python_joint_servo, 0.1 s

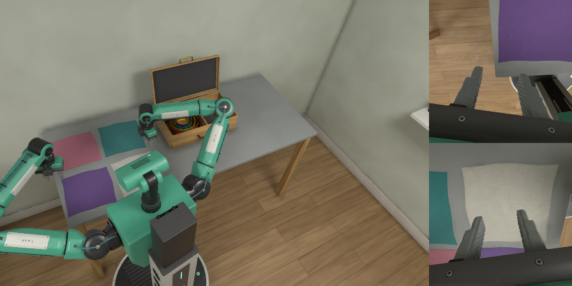R joints 143 46 -117 119 -53 86 -26, 437 -198 1007, 1 0 -100, -100 0 -1, 43. L joints 129 57 -96 116 121 -104 39, 443 269 1037, 1 -1 -100, -38 -92 0, 46. Torso joints 441. Base. Camera -577 311 2293, 48 -46 -75, -60 -79 11
right.servo_j([2.495, 0.797, -2.039, 2.084, -0.930, 1.496, -0.458])
right.gripper.move(0.043)
left.servo_j([2.249, 0.996, -1.680, 2.023, 2.105, -1.809, 0.680])
left.gripper.move(0.046)
torso.move(0.441)
base.move(0.000, 0.000, 0.000)

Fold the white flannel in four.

right.servo_j([2.492, 0.803, -2.044, 2.098, -0.937, 1.489, -0.444])
left.servo_j([2.224, 0.935, -1.663, 2.036, 2.113, -1.771, 0.616])
